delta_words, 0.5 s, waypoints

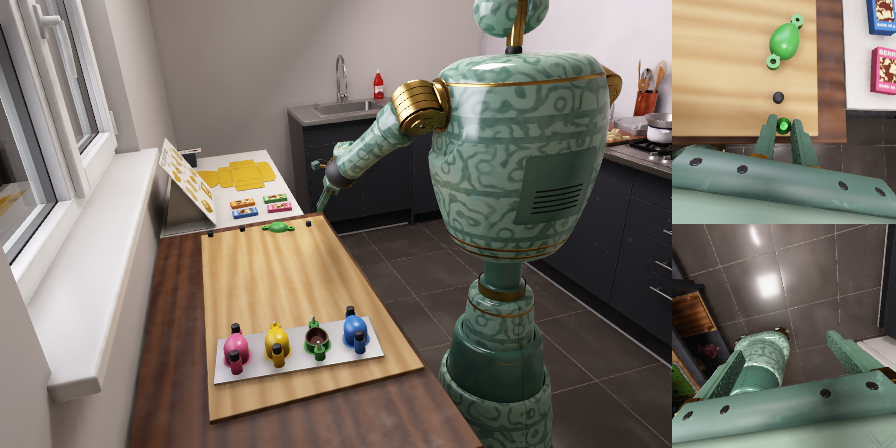R 568 591 1632, 0 100 0, 96 0 27, 110. L -94 616 1556, -49 87 -4, -8 0 100, 20. Base. Camera 695, -3 40 91, 100 6 0

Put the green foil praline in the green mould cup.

R near 1 tipaway 0 L right 1 up 25 near 110 ccw 31 close 2 B500500500
